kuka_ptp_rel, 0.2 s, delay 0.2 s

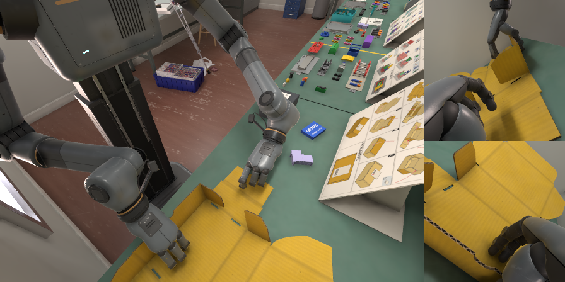R joints -17 21 -28 117 -6 -62 31, 432 -185 820, -3 0 -100, 100 3 -3, 49, tips 17 15 123, 27 80 125, 6 80 125, -16 80 121. L joints 16 41 -38 96 90 -48 -63, 489 80 818, 6 -32 -94, -19 93 -33, 37, tips 17 -8 113, 27 -81 113, 6 -44 75, -13 -40 67. Torso joints 739. Base. Camera 636 -210 1347, -49 47 -73, 74 67 -6

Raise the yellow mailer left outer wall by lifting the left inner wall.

R: PTP_REL {A1 0.06, A2 0.03, A3 0.07, A4 -0.10, A5 0.15, A6 0.06, A7 -0.04}
R: GRIP(52.5)
R: SET_thumb({thumb_x 0.3, thumb_y -0.4, thumb_z 0.9})
L: PTP_REL {A1 -0.57, A2 -0.09, A3 1.60, A4 0.54, A5 2.41, A6 -0.81, A7 -1.02}
L: GRIP(21.4)
L: SET_thumb({thumb_x 1.0, thumb_y -0.9, thumb_z -0.7})
